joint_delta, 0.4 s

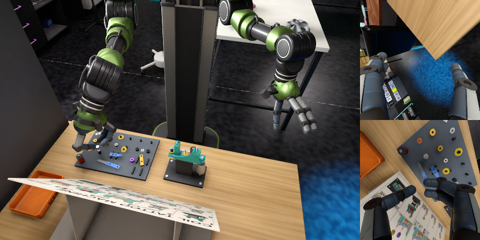R joints -13 7 87 -32 -63 -131, 568 -166 956, 5 -3 -100, -87 49 -6, 13, tips 0 -16 129, 12 15 131, -12 14 130. L joints 29 -16 118 0 -97 0, 413 403 1009, 61 33 -72, -63 -34 -70, 126, tips 0 75 145, 12 -74 147, -12 -74 147. Torso joints 816. Base. Camera 952 165 1533, -68 -13 -72, -20 98 1

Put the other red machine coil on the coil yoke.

R620488454600638332501t500500500i500500500m500499500 Li500500500m500500500
